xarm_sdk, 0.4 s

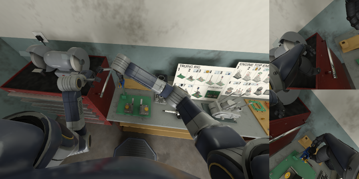R 502 145 273, 0 0 -100, 96 29 0, 25, tips 15 26 124, 24 66 125, 6 66 126, -9 40 59, -21 40 53. L 464 333 257, 21 8 -97, -94 -25 -23, 56, tips 15 -12 125, 24 -82 125, 7 -83 125, -10 -40 66, -22 -39 59. Base. Camera 105 10 730, 56 6 -82, 11 -99 0
right.set_servo_cartesian([502.3, 145.2, 272.5, 179.8, 0.3, 106.7])
right.set_gripper_position(220)
right.move_thumb(15.2, 26.2, 124.5)
right.move_index(24.0, 66.2, 125.5)
right.move_middle(6.2, 65.8, 125.7)
right.move_ring(-9.4, 40.0, 58.7)
right.move_little(-21.4, 40.0, 53.1)
left.set_servo_cartesian([463.6, 332.9, 257.0, -166.9, 1.0, -74.8])
left.set_gripper_position(494)
left.move_thumb(15.3, -11.7, 124.6)
left.move_index(23.8, -82.3, 125.2)
left.move_middle(6.8, -82.5, 125.2)
left.move_ring(-9.8, -40.3, 66.0)
left.move_little(-21.6, -39.3, 59.2)
base.move(0.0, 0.0, 0.0)

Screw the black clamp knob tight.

right.set_servo_cartesian([501.8, 143.9, 271.7, 180.1, 0.0, 155.3])
right.set_gripper_position(280)
right.move_thumb(14.5, 23.3, 123.9)
right.move_index(24.0, 69.3, 125.0)
right.move_middle(6.2, 69.2, 124.7)
right.move_ring(-9.4, 40.0, 60.3)
right.move_little(-21.4, 40.0, 54.7)
left.set_servo_cartesian([463.6, 332.4, 257.1, -166.9, 1.0, -74.8])
left.set_gripper_position(496)
left.move_thumb(15.4, -11.3, 124.6)
left.move_index(23.8, -82.5, 125.2)
left.move_middle(6.8, -82.7, 125.2)
left.move_ring(-9.8, -40.3, 66.1)
left.move_little(-21.4, -39.4, 59.3)
base.move(0.0, -0.1, 0.0)
